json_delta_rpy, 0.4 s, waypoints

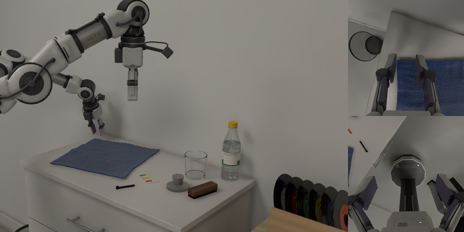R 633 8 384, 0 0 -100, 0 -100 0, 96. L 463 744 45, 16 32 -93, 89 -45 0, 33. Camera 655 -1179 672, 7 96 -28, 100 -7 2

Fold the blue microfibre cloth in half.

{"right": {"position": {"x": 0.2, "y": 0.1, "z": -0.1}, "rotation": {"roll": 0.1, "pitch": -0.1, "yaw": 0.0}}, "left": {"position": {"x": -1.5, "y": 0.2, "z": -23.7}}}
